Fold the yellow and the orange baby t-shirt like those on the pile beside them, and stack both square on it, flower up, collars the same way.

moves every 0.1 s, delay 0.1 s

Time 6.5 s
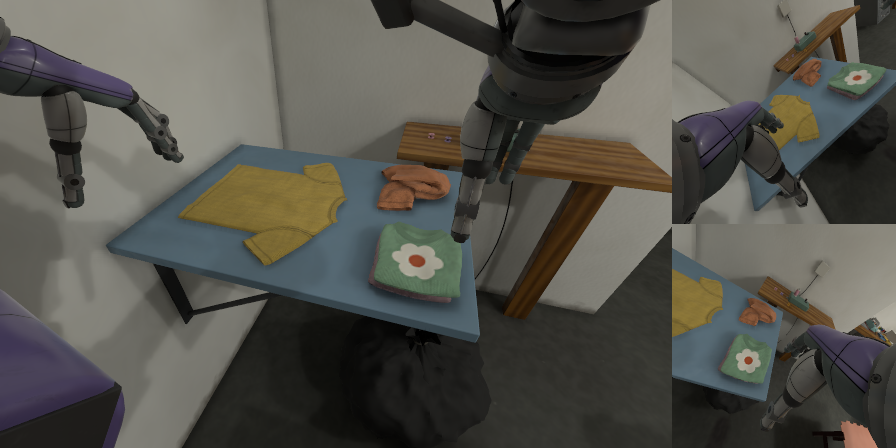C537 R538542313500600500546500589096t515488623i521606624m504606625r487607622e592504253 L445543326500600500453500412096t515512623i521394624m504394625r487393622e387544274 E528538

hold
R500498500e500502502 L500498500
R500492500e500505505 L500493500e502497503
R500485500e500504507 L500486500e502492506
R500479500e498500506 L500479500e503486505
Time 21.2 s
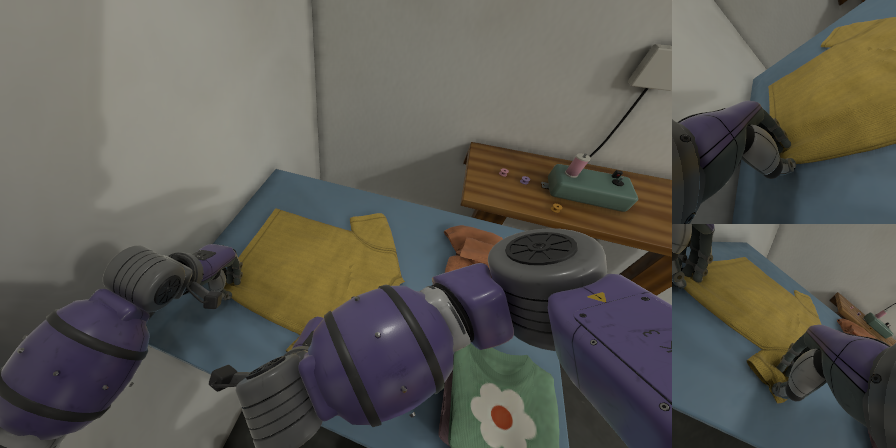C547 R497634292499600500536500593014t514530625i521559626m504560625r488559622e558568289 L452634327500600501481501402015t515470624i521440626m504440625r488442622e415598236 E508548

R502504503t501507499i500494500m500495500r500495500 L500503501t500496500i500506500m500504500r500505500
R502504503m500496500r500494500 L500504501t499496500i500506499m500504500r500505500
R502504503t501505500i500495500m500496500r500494500 L500504501t499496500i500506499m500504500r500506500
R502504502t500504500i500495499m500496500r500494500 L500503501t500495500i500506500m500504500r500506500
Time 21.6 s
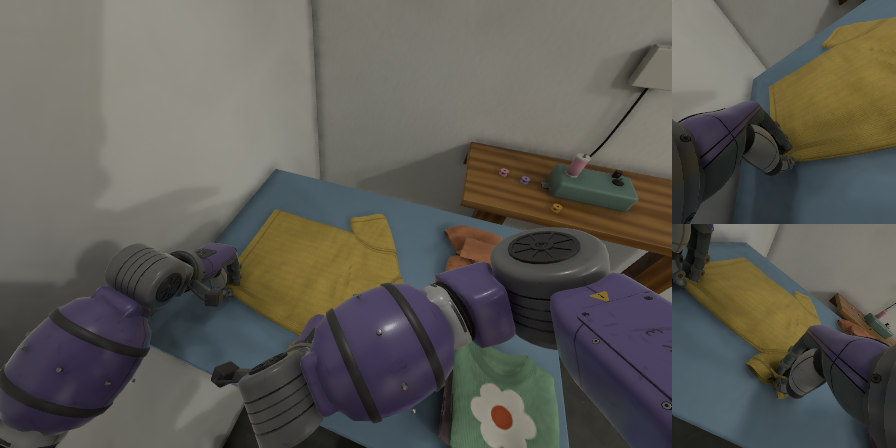C547 R497634293500600500536500593003t515536624i521553626m504555625r488552622e558568289 L452634328500600501481501402006t515466624i521446625m504445625r488448622e415598237 E508548

R502504502t500505500i500495499m500496500r500495500 L500503501t500495500m500504500r500505500
Rt500501500i500495499m500495500 Lt500494500i500505499m500504500
Rm500495500 Lt500493499i500505498m500504500
Ri500496499m500495500 Lt500495499m500504500
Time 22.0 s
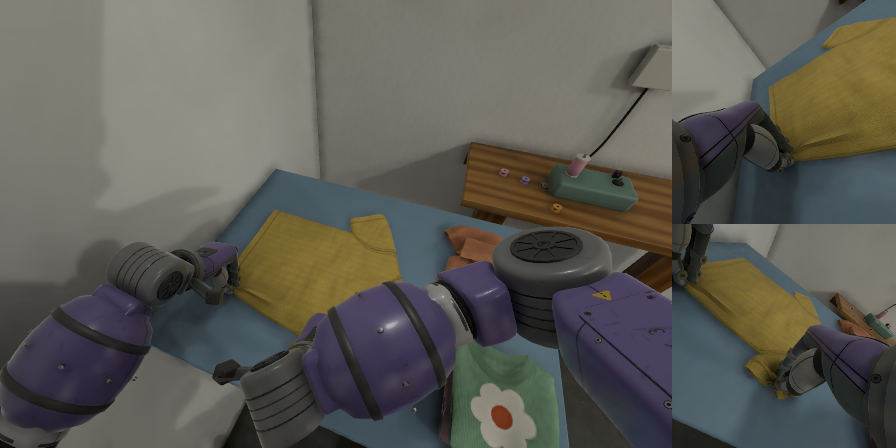C547 R497634293500600500536500593000t515535625i521550625m504550626r488547622e559568289 L452634328500600501481501402000t515464625i521449626m504449625r487453622e415598238 E508548

Rt502520493i499491496m500496497 Lt500497499i500501500m500505500
Rt504536483i498482491m501492494 Lt501485496i499506498m500502499
Rt507547473i497476486m501489492 Lt503468487i498515493m501506496
Lt506455475i497524487m501510493
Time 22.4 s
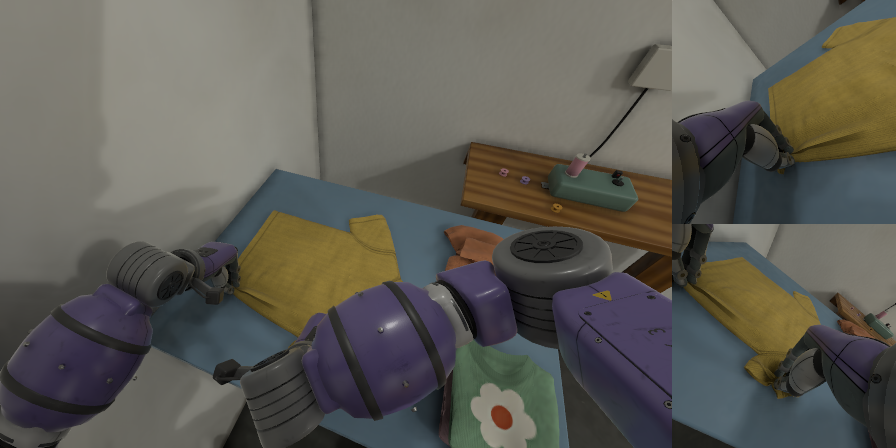C547 R497634293500600500536500593000t515537625i521550625m505549624r488547622e559568289 L452634328500600500481500402000t515464625i522450626m504450625r488453622e415598238 E508548

Lt507453472i496526486m501512493
hold
Lm501513493
Lt508466477
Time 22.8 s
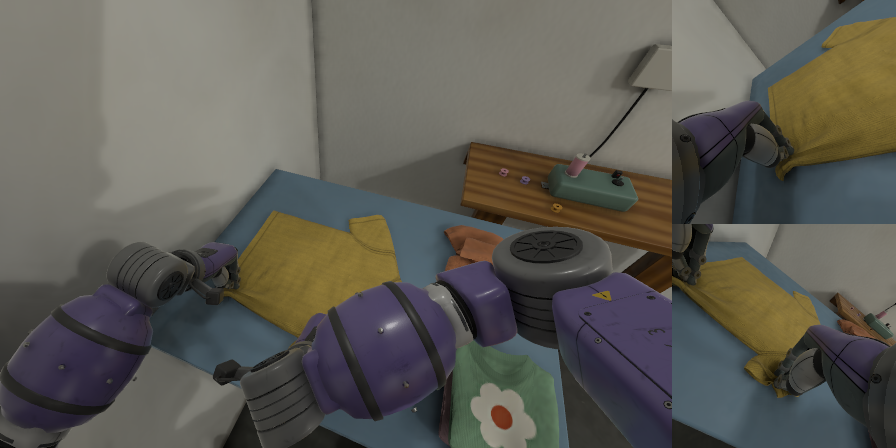C547 R498634293500600500536500593000t515538625i521550625m506550625r488547622e559568289 L452635328500600500481500402000t513451622i522453625m503452624r488453622e415598238 E508548

Lt508465478i496524486m502511494
hold
Li496524486
hold
Lt507465477
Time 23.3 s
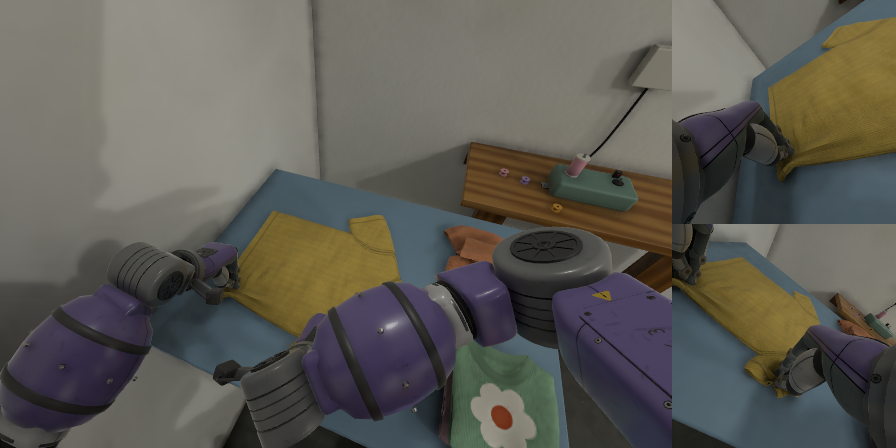C547 R498634293500600500536500593000t515538624i521550625m506550625r488547622e559568289 L452635328500600500481500402000t514451622i522453625m504452624r488453622e415598238 E508548

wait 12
R501499502 L500501501
R502495504499500500500 L500499501499500500500
R503490506 L500496501498500500500
R503486506499500501500e505488505 L500494501
R503485507498500501500 L500493501499500501500m501512493
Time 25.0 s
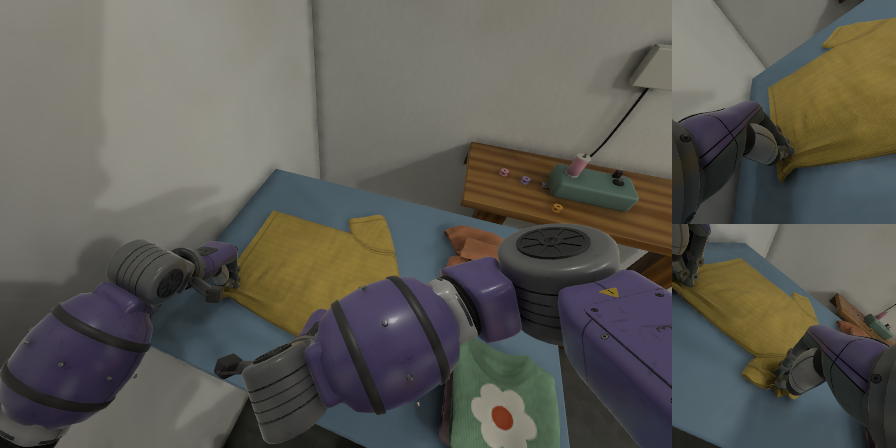C547 R498631295500600499536501593000t515538624i521550626m506550625r488547622e561565290 L452633328500600499481499402000t514451622i522453625m504452624r488453622e415598239 E508548

R503485509 L500493502498500501500
R504487511498500500500 L501494503497500501500
R505488513497500501500 L501495503497501501500t508466477
R506488515496500501500 L502494504497501500500t503500500i499501499m501500500r500496500
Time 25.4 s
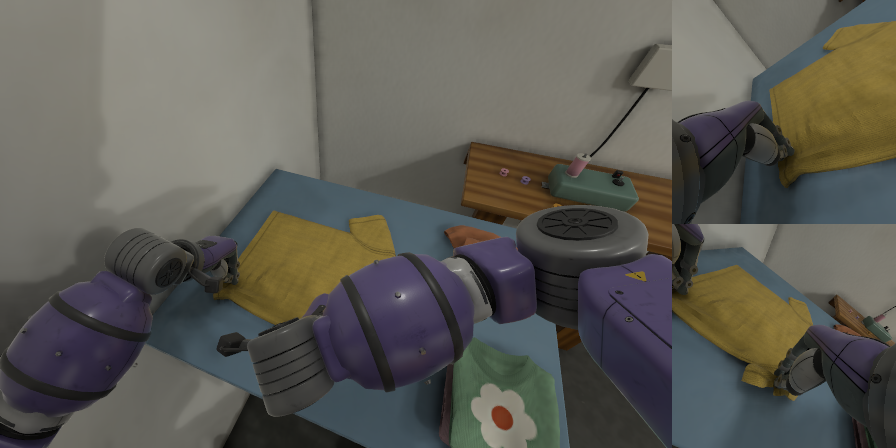C547 R500625298499600496535504593000t515538624i521550626m506550625r488547622e564560291 L452631329499600496481496402000t513450622i522453625m503452624r488453622e415597243 E508548

R507489517496500502500 L502495504496501500500t501501500i500499500m501499500
R507491517497500501500 L502496505496501501500t501500499i500501499m500499500
R507493518497500501500 L502496505497502501500t501495497i500506498m500501500
R506494517497500501500e509490501 L502497506497501501500t500498498i500504499m499500500
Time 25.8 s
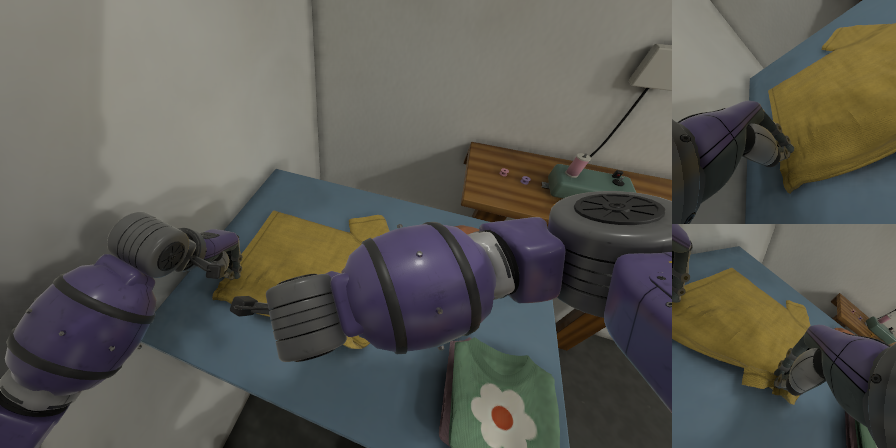C547 R502621305497600491535509593000t515538624i521550626m506550625r488547622e569557292 L453629330498600491479490403000t514452622i523449626m503451625r488449622e415596248 E508548

R506496516498500501500e509490501 L502497506497501501500t500502500i500501500m499499501
R506497514498500501500 L502498505497501500500
R505499511 L501499503t499502500m500498501
R503499507499501501500 L501500502499500500500
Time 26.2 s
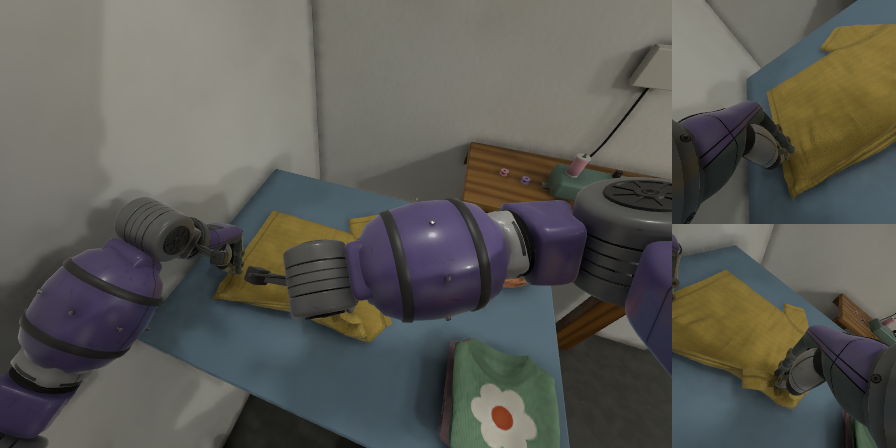C547 R505619311495599488535513593000t515538624i521550626m506550625r488547622e573553292 L454627333497599487478486403000t514454622i523449626m503451625r488449622e416596252 E508548

hold
R500500500500500500500
hold
hold
